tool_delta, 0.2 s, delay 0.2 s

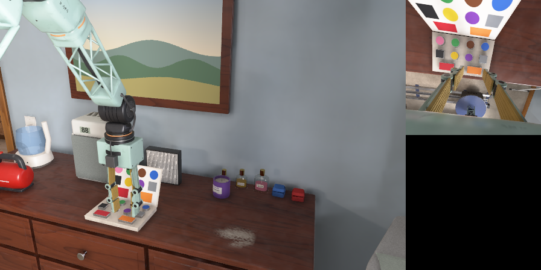R -252 589 942, 0 100 0, 94 0 -33, 63. Camera 660, 0 33 94, 100 -1 0

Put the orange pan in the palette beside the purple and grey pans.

R510475456500499500566
